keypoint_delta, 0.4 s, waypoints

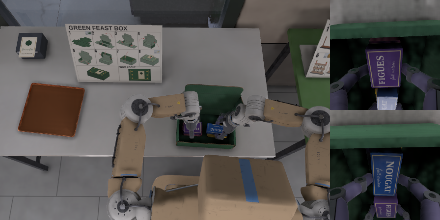R 246 1241 360, -27 96 3, -13 0 -99, 39, tips 0 -28 146, 0 28 146. L 133 1243 368, 14 99 -1, 6 0 100, 49, tips 0 33 146, 0 -33 146. Base. Camera 1297, 1 94 34, 100 -1 0

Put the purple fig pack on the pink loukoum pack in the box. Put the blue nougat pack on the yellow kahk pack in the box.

R500502500500500495501500504t500498500i500501500 L501502500499499496500500505t500501500i500499500 B500500500
